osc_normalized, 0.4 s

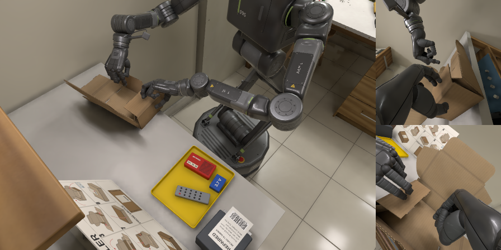R 584 -129 937, 4 18 -98, 80 58 14, 0, tips 21 44 80, 17 48 125, 6 43 74, -10 40 66, -22 39 60. L 532 -10 911, 63 -15 -76, -35 82 -46, 47, tips 15 -16 124, 24 -78 125, 7 -78 125, -10 -40 66, -21 -39 60. Base. Camera 786 615 1664, -33 -48 -81, -83 56 1

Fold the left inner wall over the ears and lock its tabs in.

[-0.550, 0.088, -0.065, -0.068, -0.201, -0.148, 1.00, 0.000, 0.000, 0.000, 0.000, 0.000, 0.000, 0.000, 0.000, 0.000, 0.000, 0.000, 0.000, 0.000, 0.000, 0.000, 0.000, 0.000, 0.000, 0.000, 0.000, 0.000, 0.05, 0.000, 0.000, 0.000, 0.000, 0.000, 0.000, 0.000, 0.000, 0.000, 0.000, 0.000, 0.000, 0.000, 0.000, 0.000, 0.000, 0.000, 0.000]
